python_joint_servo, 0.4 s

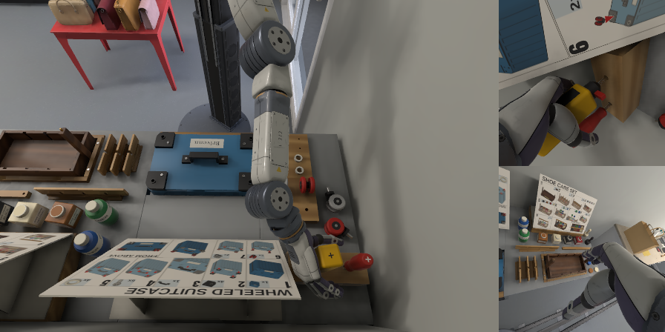R joints 114 10 -87 110 -102 95 -81, 446 68 466, 0 0 -100, 100 0 0, 96, tips 15 -12 123, 21 106 124, 4 106 125, -13 107 122, -28 104 102. L joints 38 52 -23 30 -1 -49 -15, 433 860 139, -55 73 -40, -83 -40 39, 77, tips 15 -1 124, 21 -93 126, 4 -93 125, -12 -93 121, -27 -95 107. Torso joints 820. Base. Camera 618 762 723, -38 -30 -87, -63 78 1
right.servo_j([1.987, 0.179, -1.515, 1.915, -1.779, 1.660, -1.421])
right.gripper.move(0.096)
right.move_thumb(0.015, -0.012, 0.123)
right.move_index(0.021, 0.106, 0.124)
right.move_middle(0.004, 0.106, 0.125)
right.move_ring(-0.013, 0.107, 0.122)
right.move_little(-0.028, 0.104, 0.102)
left.servo_j([0.662, 0.914, -0.396, 0.525, -0.009, -0.849, -0.260])
left.gripper.move(0.077)
left.move_thumb(0.015, -0.001, 0.124)
left.move_index(0.021, -0.093, 0.126)
left.move_middle(0.004, -0.093, 0.125)
left.move_ring(-0.012, -0.093, 0.121)
left.move_little(-0.027, -0.095, 0.107)
torso.move(0.820)
base.move(0.000, 0.000, 0.000)

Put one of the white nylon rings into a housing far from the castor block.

right.servo_j([1.987, 0.179, -1.515, 1.914, -1.779, 1.659, -1.423])
left.servo_j([0.607, 0.991, -0.355, 0.709, 0.062, -0.977, -0.315])
left.gripper.move(0.078)
left.move_thumb(0.015, 0.000, 0.124)
left.move_index(0.021, -0.094, 0.126)
left.move_little(-0.027, -0.095, 0.108)
